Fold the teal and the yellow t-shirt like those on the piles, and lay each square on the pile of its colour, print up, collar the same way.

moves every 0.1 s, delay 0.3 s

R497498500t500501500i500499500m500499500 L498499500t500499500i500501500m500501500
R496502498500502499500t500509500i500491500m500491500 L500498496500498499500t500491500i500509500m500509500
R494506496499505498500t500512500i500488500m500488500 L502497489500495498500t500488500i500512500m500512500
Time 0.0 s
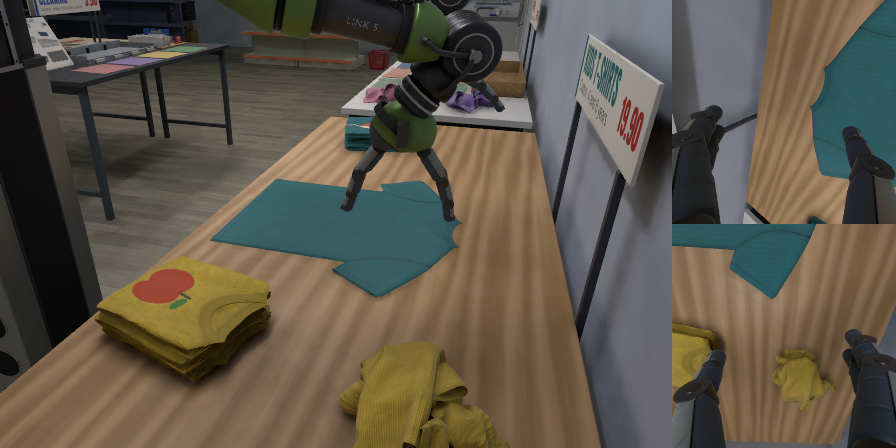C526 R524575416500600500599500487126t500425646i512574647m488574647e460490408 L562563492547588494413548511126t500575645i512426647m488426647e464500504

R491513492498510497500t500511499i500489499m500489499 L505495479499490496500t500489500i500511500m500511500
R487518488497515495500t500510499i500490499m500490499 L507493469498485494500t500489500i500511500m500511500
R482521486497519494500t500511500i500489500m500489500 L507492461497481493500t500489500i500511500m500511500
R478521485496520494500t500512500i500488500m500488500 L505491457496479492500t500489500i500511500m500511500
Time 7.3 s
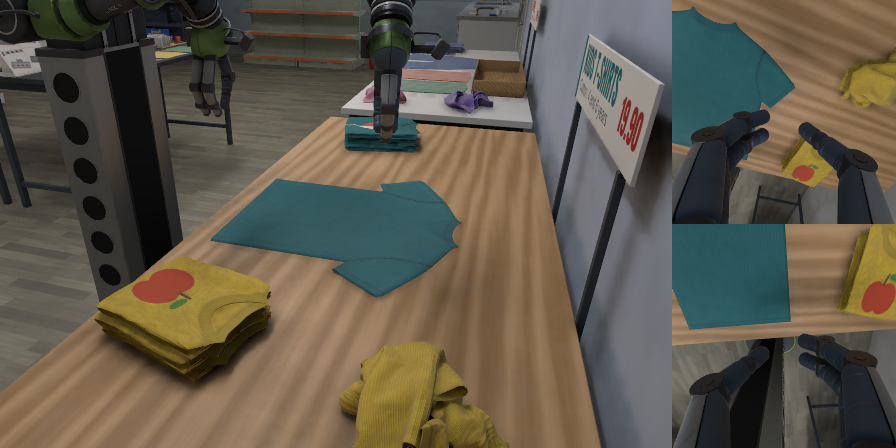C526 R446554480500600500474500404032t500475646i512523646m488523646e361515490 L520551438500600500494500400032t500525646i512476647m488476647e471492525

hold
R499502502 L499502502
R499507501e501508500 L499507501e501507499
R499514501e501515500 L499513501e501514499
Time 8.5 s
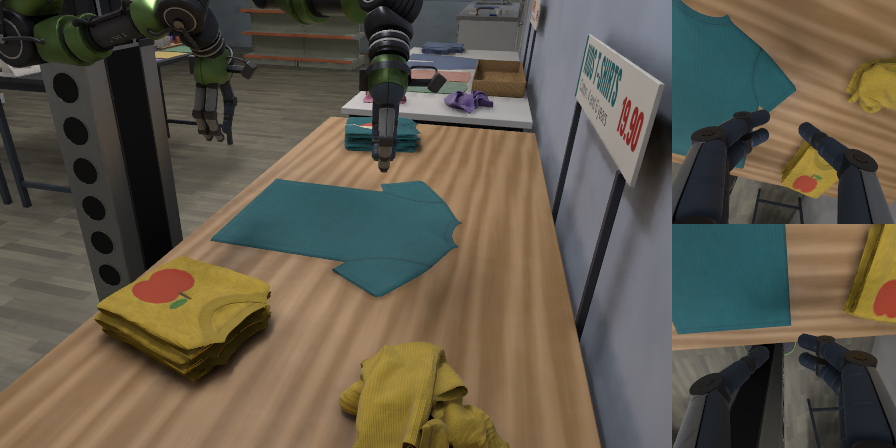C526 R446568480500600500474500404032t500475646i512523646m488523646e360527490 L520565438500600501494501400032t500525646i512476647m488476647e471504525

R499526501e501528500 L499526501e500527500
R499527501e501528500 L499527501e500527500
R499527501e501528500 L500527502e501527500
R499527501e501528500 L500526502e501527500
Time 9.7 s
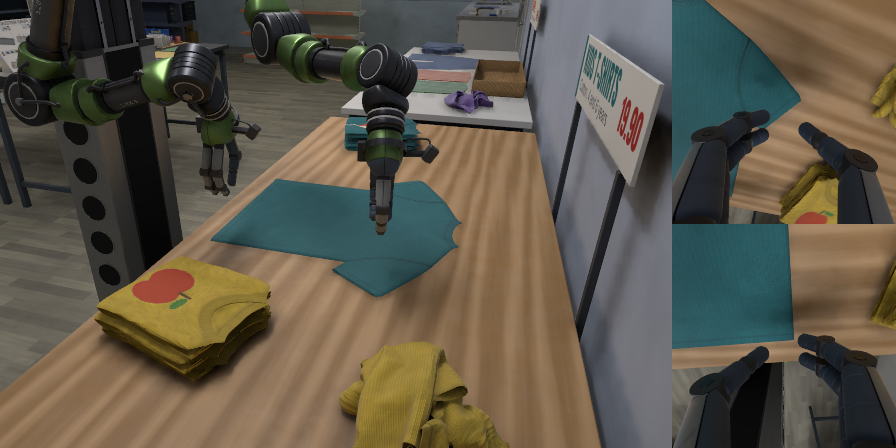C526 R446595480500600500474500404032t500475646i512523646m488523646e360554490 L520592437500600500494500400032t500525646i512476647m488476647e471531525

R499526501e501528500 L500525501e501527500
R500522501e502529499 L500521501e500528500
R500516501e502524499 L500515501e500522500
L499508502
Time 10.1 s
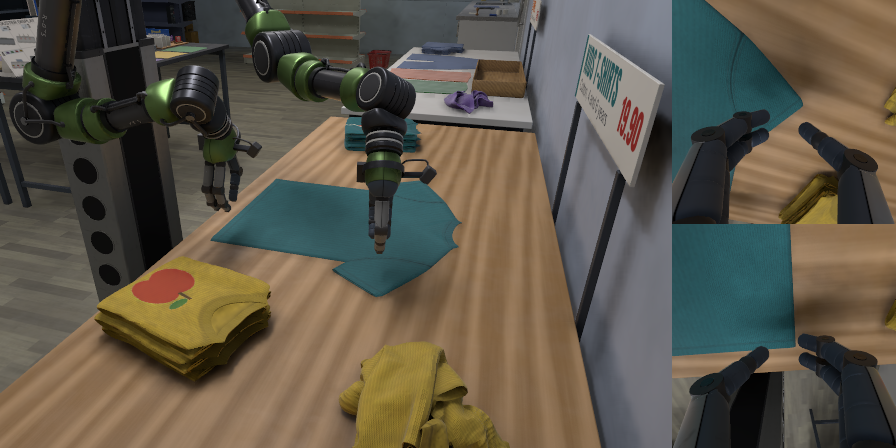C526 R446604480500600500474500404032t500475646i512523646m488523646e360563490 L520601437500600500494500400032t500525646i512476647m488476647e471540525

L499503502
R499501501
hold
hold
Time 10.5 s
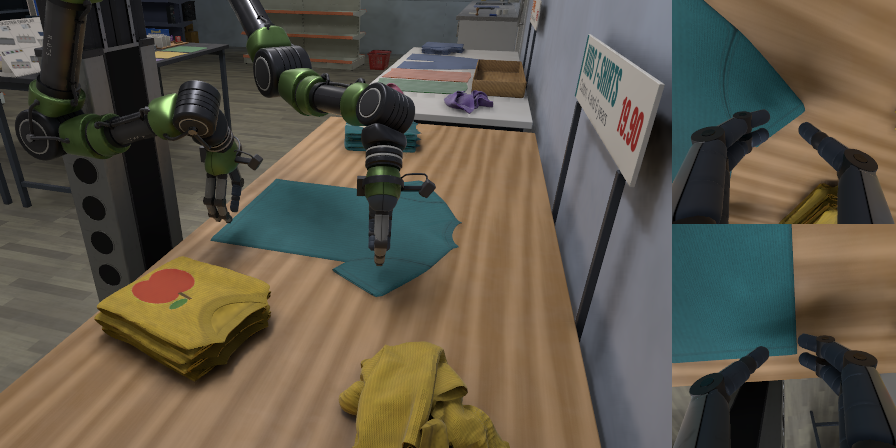C526 R446607480500600500474500404032t500475646i512523646m488523646e361569490 L520605437500600500494500400032t500525646i512476647m488476647e471546525

hold
R499503502 L500503501
R498505503 L499506501
R498509504 L499511502
R497512504 L499514502
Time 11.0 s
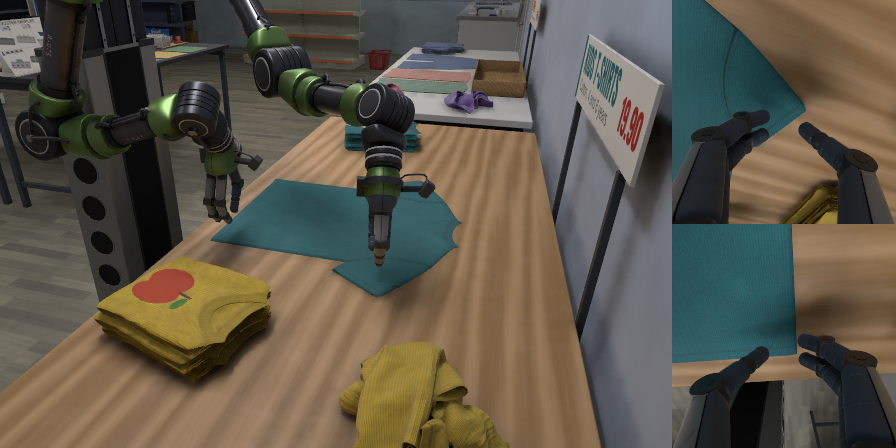C526 R446608480500600500474500404032t500475645i512523646m488523646e361569490 L520606438500600500494500400032t500525646i512476647m488476647e471546525

R497515504 L499517502
R497515505 L499517502
R497515505500501500500 L499518502
R497515505 L500518502
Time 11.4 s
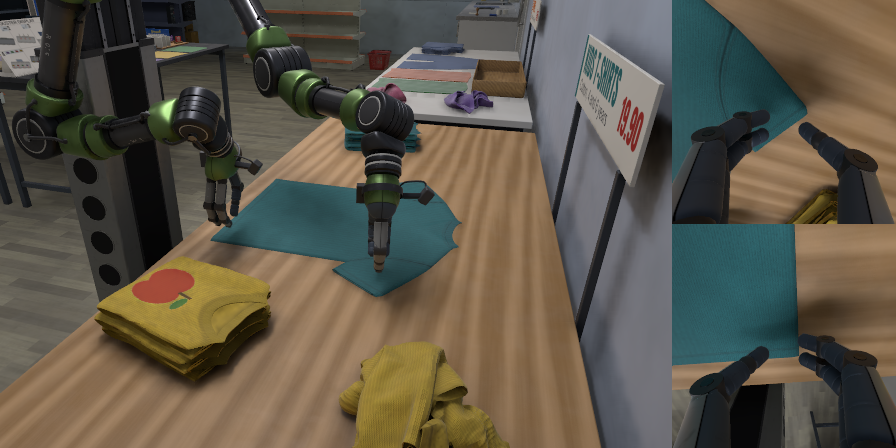C526 R445611481500600500474500404032t500475645i512523646m488523646e359568490 L520610438500600501494501400032t500525646i512476647m488476647e471546525

R497516505 L500518502499501500500
R497515505 L500517502
R498513504 L499514502
R498510503 L499511502
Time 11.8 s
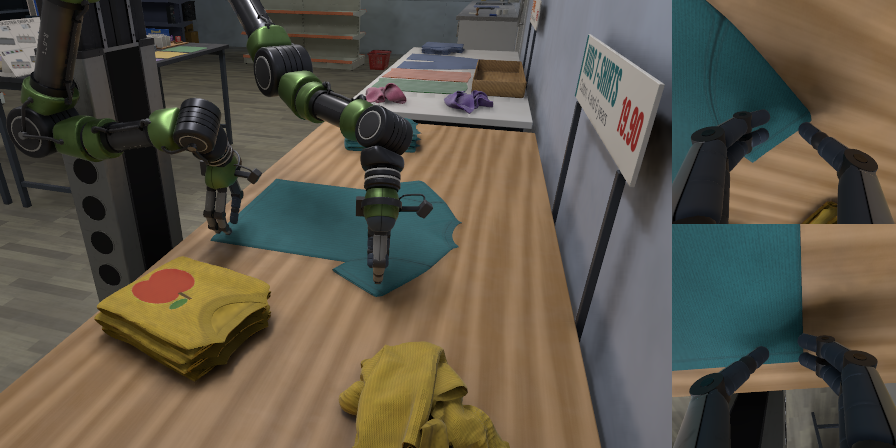C526 R444617482500600500473500404032t500475646i512523646m488523646e357567489 L520616438500600501494501400032t500525646i512476647m488476647e472545525

hold
L499503501
hold
hold
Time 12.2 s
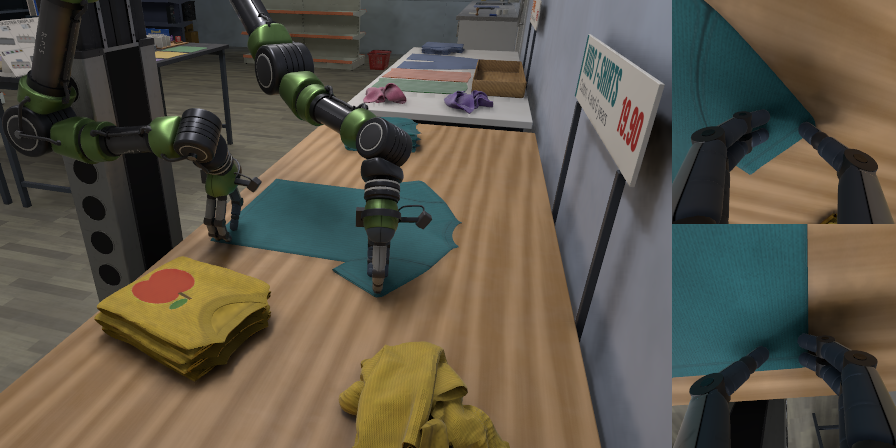C526 R444620483500600500473500404032t500475645i512523646m488523646e356567489 L520620438500600500493500400032t500525646i512476647m488476647e472544524

R500501501
Ri500501501m500501501
R500502501t500505500i500496500m500496500 L499502502t500495500i500505500m500505500
R499504501 L499504502
R500504502t500505500i500495500m500495500 L499505502t500495500i500505500m500505500
R500504503t500505500i500496500m500496500 L499505503t500495500i500505500m500505500
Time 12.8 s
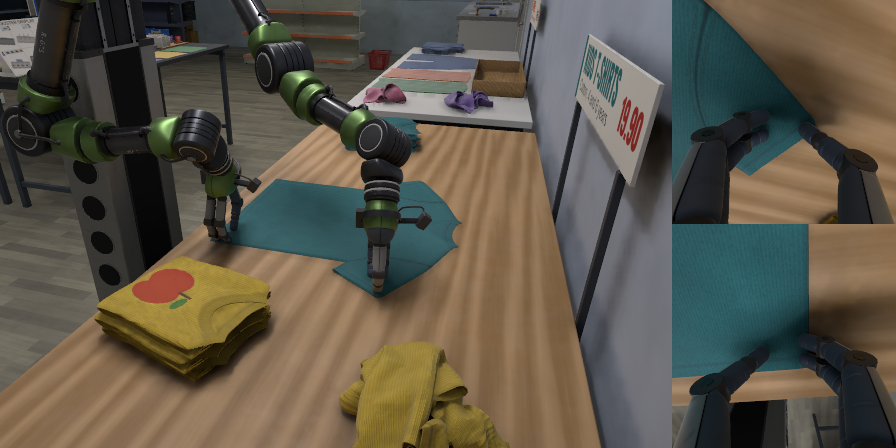C526 R444620483500600500473500404031t500475645i512524646m488524646e356567489 L520620438500600500493500400032t500525646i512476647m488476647e472544524

R500504503i500496500m500496500 L499505505t500495500i500505500m500505500
R500504503t500504500i500496500m500496500 L499505505t500495500
R500504503t500504500i500496500 L499505506t500495500i500504500m500504500
R500504504t500504501i500496501m500497501 L499505506t500495500i500504500m500504500
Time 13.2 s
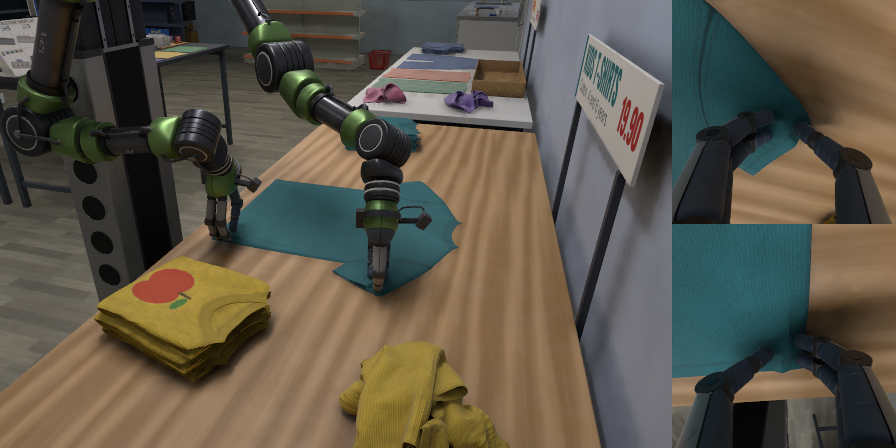C526 R444620484500600500473500404021t500481645i512519646m488519646e356567488 L520620438500600500493500400020t500518646i512482646m488482646e472544524

R500504504t500504501i500496501m500497501 L499504506t500495500i500504500m500504500
R500504504t500504501i500496501m500496501 L499504506t500495500i500504500m500504500
R500504504t500505500i500495500m500496500 L499504506t500496500i500504500m500504500
R500504504t500505500i500495500m500495500 L499504506t500496500
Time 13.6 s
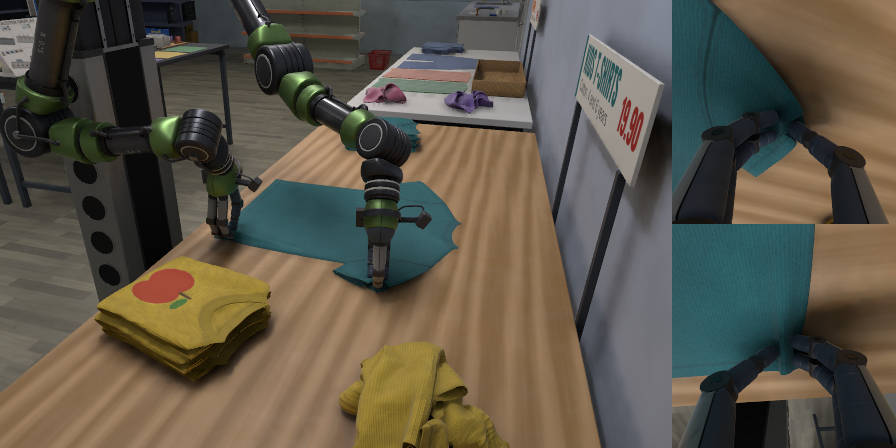C526 R444620485500600500473500404012t500486645i512514646m488515646e355567487 L520620439500600499493499400009t500513645i512486646m488486646e472545525

Rt500505500i500495500m500495500 L499504506t500496501i500504501m500504501
R500504502t500505500i500495500 Lt500496501
Rt500499500i500495500m500495500 Lt500496500i500504500m500504500
R499505501i500497500m500495500 L499505503i500505500m500505500
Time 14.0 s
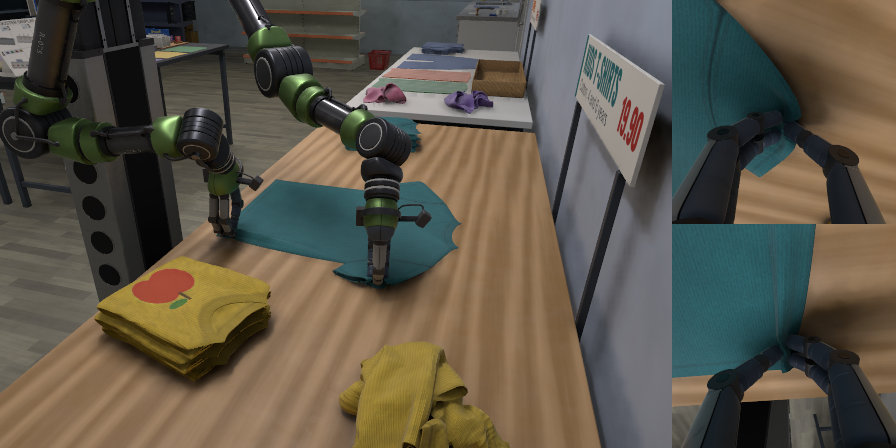C526 R445620486500600500473500404002t500491645i512510647m488510646e355567485 L520620440500600499493499400000t500507645i512490646m488490646e471547526

Ri500499500m500494500 Lt500499500i500505500m500506500
Rm500494500 Li500506500m500501500
Rt500507498i500494498m500495498 Lt500498499i500504499m500502499
Rt500519490i500484492m500487492 Lt500485493i500511495m500512495
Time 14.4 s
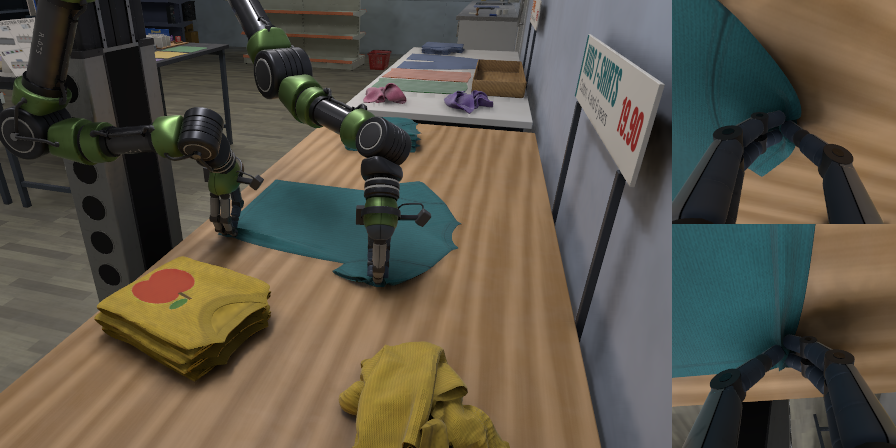C526 R445620486500600500473500404000t500491645i512507647m488507647e355567485 L521620441500600499493499400000t500506646i512493647m488492647e471547527

Rt500530481i500476486m500478486 Lt500474484i500520489m500521489
Rt500531479i500474485m500475485 Lt500466476i500527484m500528484
Ri500475486m500476486
Lt500470478i500521486
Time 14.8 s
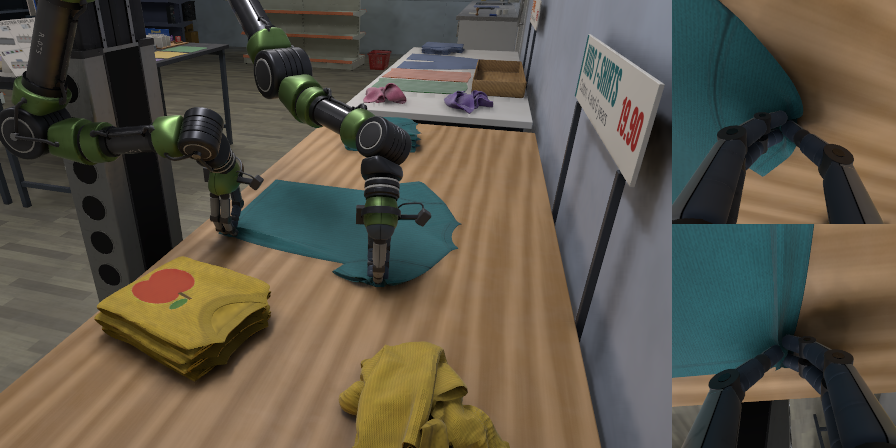C526 R445620486500600500473500404000t500492645i512505646m488505646e355567485 L521620441500600499493499400000t500505646i512495647m488493647e471547527

Lt500476482i500518488
Lm500522487
hold
hold
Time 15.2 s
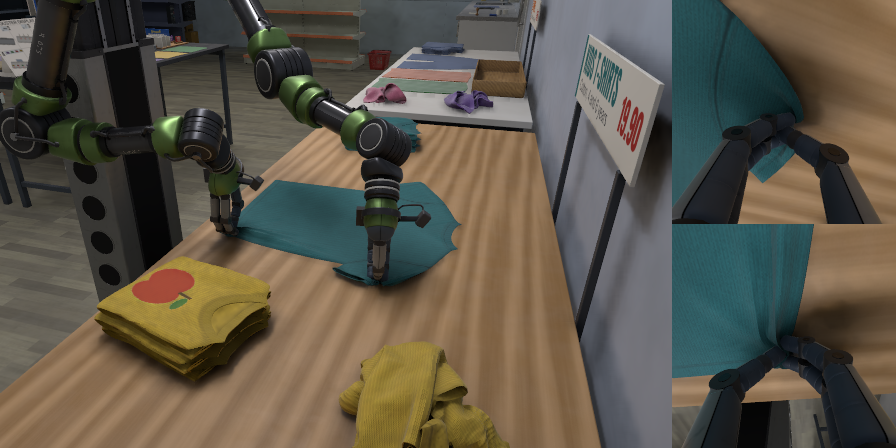C526 R445621486500600500473500404000t500493644i512505646m488504645e355567485 L520621441500600500493500400000t500497642i512503643m488498645e471547527

hold
R499501501499500501500 L500499502
R500499502 L500495504499500500500
R500496503498500501500 L501489505498500500500
R500493503497500501500 L501484507497500501500
R500490504496500501500 L501480508496500501500
R500489504496500501500 L501479508496500501500t500479484i500516490
R500488505496500501500 L501479508496500501500
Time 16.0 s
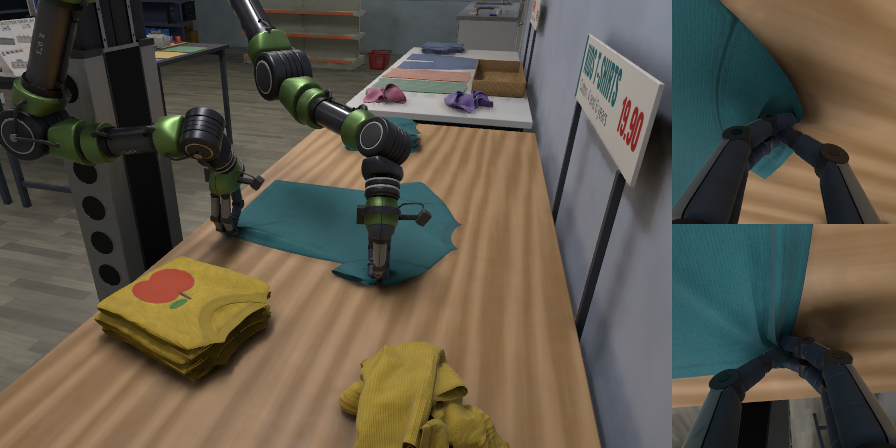C526 R445620486499600499473499404000t500493644i512505646m488504645e355567483 L521619442500600499493499400000t500495641i512504642m488500644e471550529

R500489504496500501500 L502479507496500501500
R500490504 L501482507
R500493503498500500500 L501486506498500501500
L500491504t500498499i500501500m500504499
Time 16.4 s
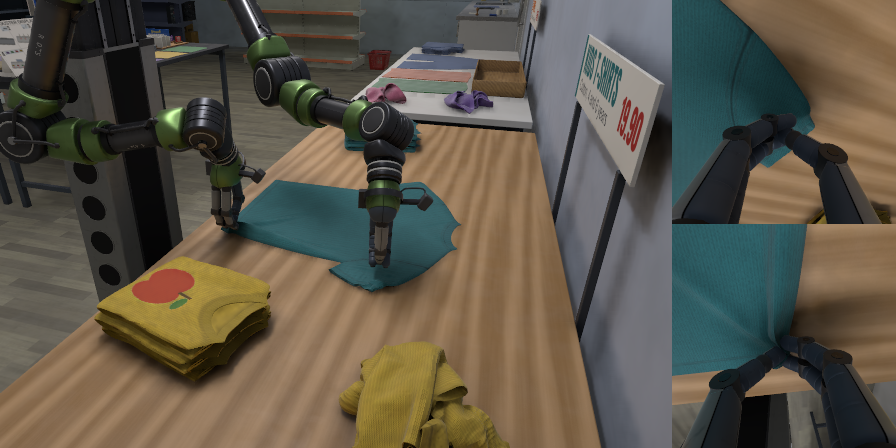C526 R445617487498600494473494404000t500493644i512505646m488504645e355567479 L521612444499600494493494400000t500495641i512504642m488501644e470553533

R500497501499500500500
R499499501 L499498501
Lt500501500i500499501m500502499
R499500501 Lt500503501i500496502m500499500
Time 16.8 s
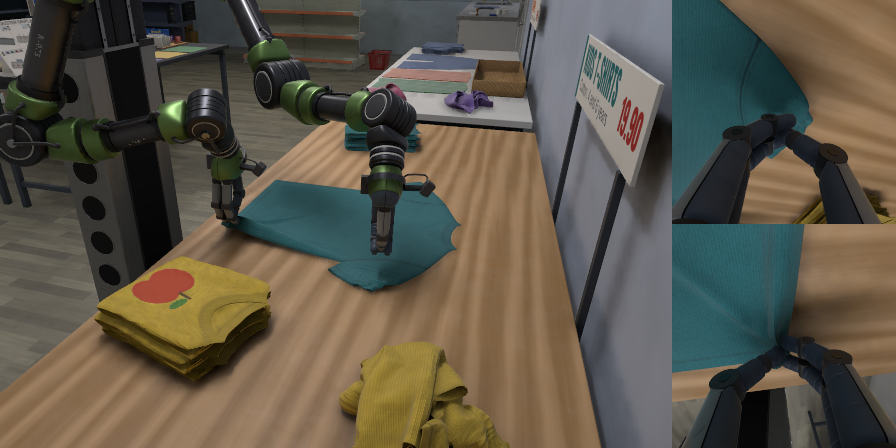C526 R445614488498600492473492404000t500493644i512504646m488504645e356568478 L522608445498600492493492401000t500497641i512503643m488500644e469554534

Lt500504501i500496502m500498500
Lt500504501i500495502m500498501
Lt500506503i500493503m500496502
L499499502t500506502
Lt500507502m500496501
Li500493503m500496501
L499499502
Lt500506502m500495502
Lt500507502i500492503
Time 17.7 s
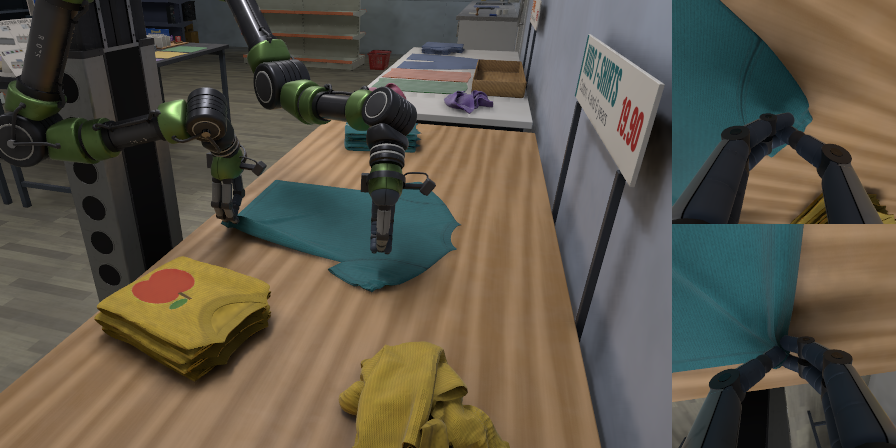C526 R445614488498600492473491404000t500493644i512504646m488504645e356568478 L522608446498600492493492401000t500499641i512502644m488499645e469555535

hold
Lt500510502i500488504m500491502
L499500500500501500500t500522504i500476506m500480504
L498501500501502499500t500534504i500466506m500467504
L498501499t500537504i500461505m500470502
L498502499502502499500t500521500i500477500
L498501499502502499500t500508500i500490499m500492499
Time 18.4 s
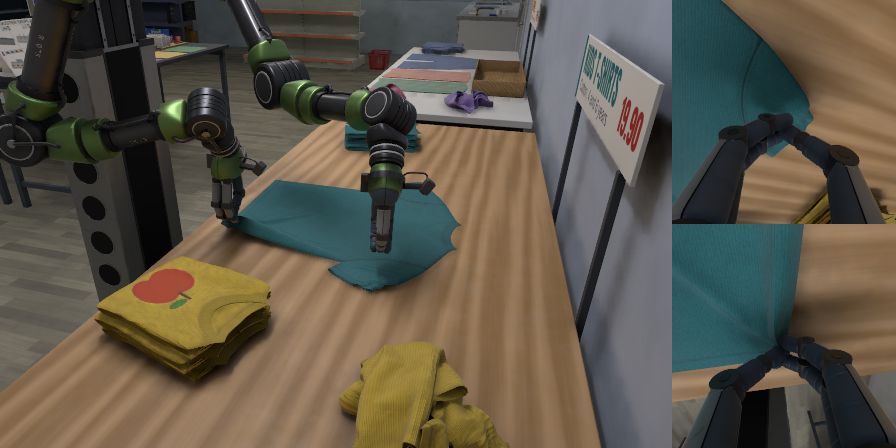C526 R445614488498600492473491404000t500493644i512504646m488504645e356568478 L522608446498600492492492401017t500518644i512485648m488482648e469554534

L498502499502503499500t500501500m500498499
L498502500502503499500t500499501i500500499m500501499
L498502500502503499500i500501499
L499502500502502499500t500498500
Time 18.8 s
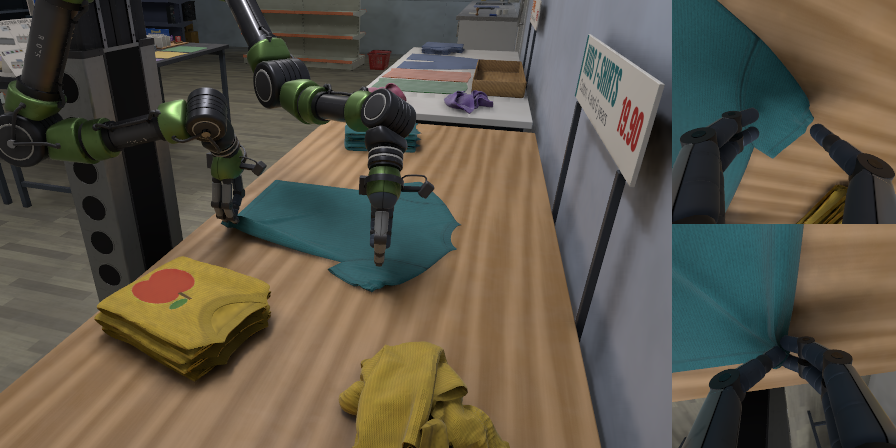C526 R445614488498600492473491404000t500493644i512504646m488504645e356568478 L521609445498600495490494401056t500538644i512464648m488464648e470553533

L498503500502502499500t500498500i500501499
L498504500502502500500i500501500m500501500
L498505500502502500500i500501500
L499505499501502500500
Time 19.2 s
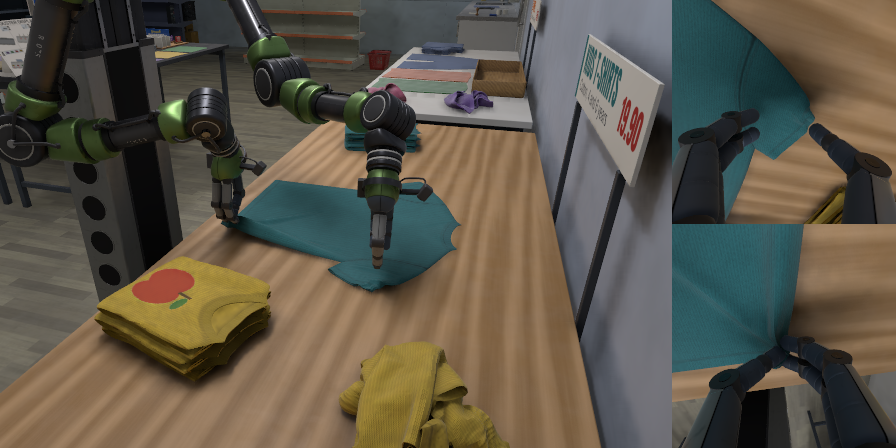C526 R445614488498600492473491404000t500493644i512504646m488504645e356568478 L521610445499600497487497401053t500536645i512465647m488466647e470552532

L499505500501502499500t500499501i500501500
L499506500501502499500
L498507500
L498508500m500501499
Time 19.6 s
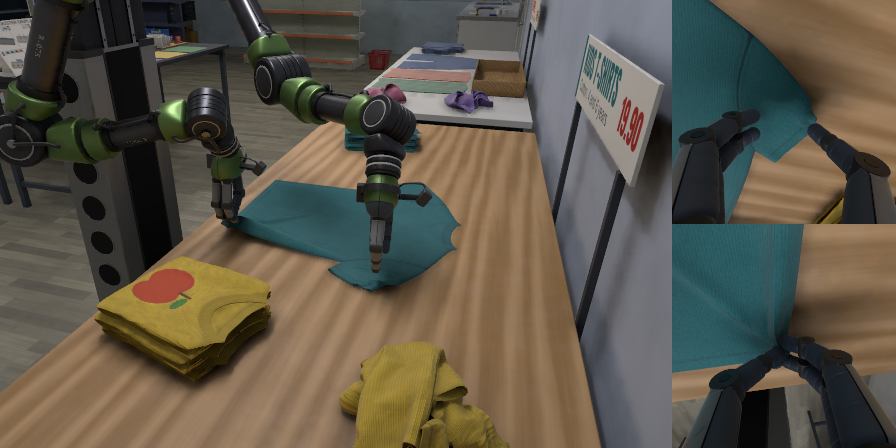C526 R445614488498600492473491404000t500493644i512504646m488504645e356568478 L520612444499600499484499401052t500535645i512466647m488466647e470551530

L498508500500501500500
L498509501500501500500
L499509500
L499510501500501500500
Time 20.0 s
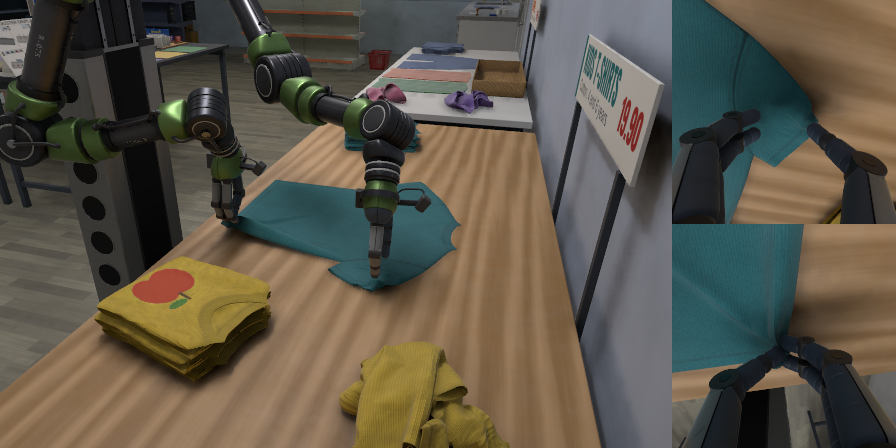C526 R445614488498600492473491404000t500493644i512504646m488504645e356568478 L520615444500600500483500401050t500534646i512466647m488467647e471550530

L499510500
L498511500500501500500
L499509500
hold
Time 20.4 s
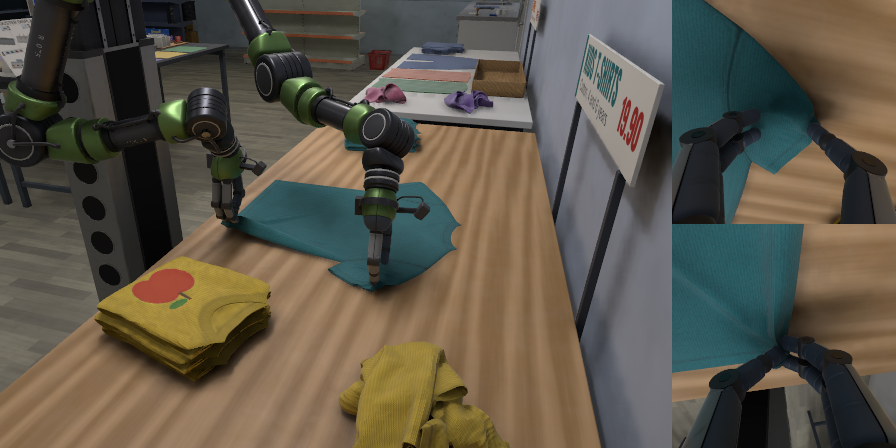C526 R445614488498600492473491404000t500493644i512504646m488504645e356568478 L520618444500600500482500402050t500534646i512466647m488467646e471549529

hold
L499502502i500501500
hold
hold
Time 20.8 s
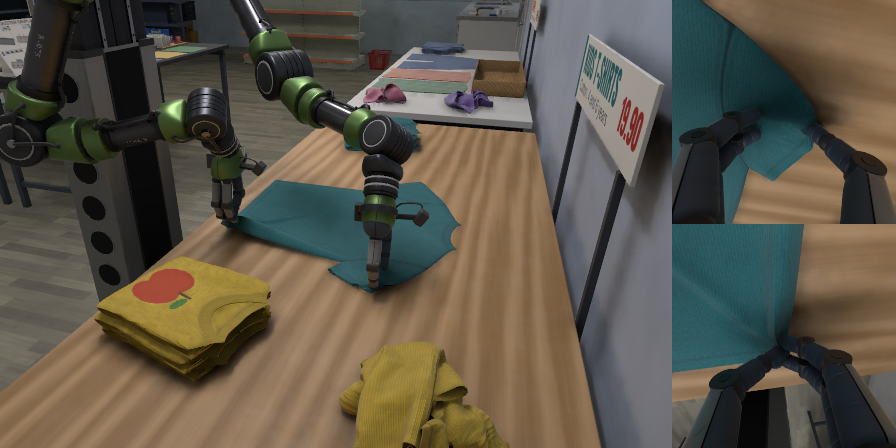C526 R445614488498600492473491404000t500493644i512504646m488504645e356568478 L520620443500600500481500402050t500534646i512466647m488467646e472548528

L499503502t500495500i500505500m500504501
hold
L499503503t500495500i500505500m500505500
L499503505t500494500i500505500m500506500
L500503507t500494500i500505500m500506500
L500503508t500494500i500505500m500505500
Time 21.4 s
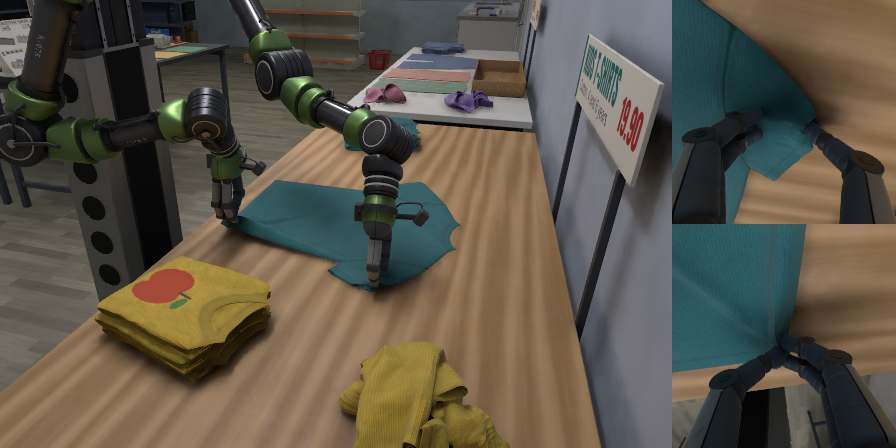C526 R445614488498600492473491404000t500493644i512505646m488504645e356568478 L520620443500600500481500402043t500530646i512469647m488470647e472548528

L500503508t500494500i500505500m500505500
L500503508t500495500i500505500m500505500
L500503508t500495500i500505500m500505500
L500503508t500495500i500505500m500505500
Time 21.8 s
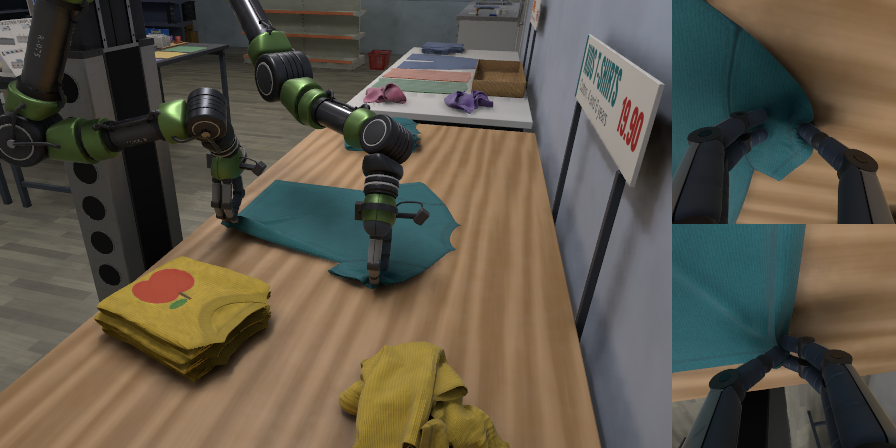C526 R445614488498600492473491404000t500493644i512504646m488504645e356568478 L520620445500600500481500402031t500524646i512475647m488476647e471550529

L500503508t500495500i500505500m500505500
L500503508t500495500i500505500m500505500
L500503508t500495500i500505500m500505500
L500503508t500495500i500504500m500505500
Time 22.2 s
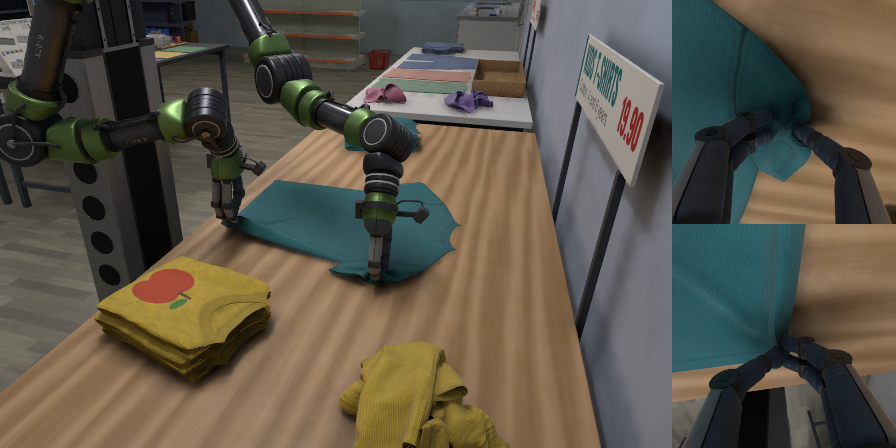C526 R445614488498600492473491404000t500493644i512504646m488504645e356568478 L520620446500600500481500402020t500518645i512481646m488482646e471551531

L500503508t500495500i500504500m500504500
L500503508t500495500i500504500m500504500
L500503508t500496500i500504500m500504500
L500503508t500496500i500504500m500504500
